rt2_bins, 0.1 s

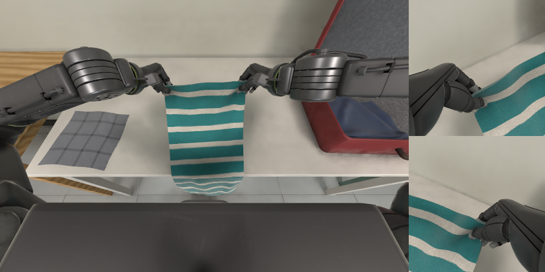R 448 -103 986, 16 42 -89, 98 -1 17, 0, tips 13 39 105, 20 47 107, 1 45 107, -11 38 102, -23 40 92. L 450 103 985, 16 -38 -91, -99 0 -17, 0, tips 13 -31 106, 18 -42 106, 3 -45 107, -11 -38 102, -24 -40 92. Base. Head 0 60. Camera 122 0 1284, 50 0 -87, 0 -100 0

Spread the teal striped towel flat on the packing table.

0 128 128 128 128 128 128 255 128 128 128 128 128 128 128 128 128 128 128 128 128 128 128 128 128 128 128 128 128 255 128 128 128 128 128 128 128 128 128 128 128 128 128 128 128 143 130 128 128 128
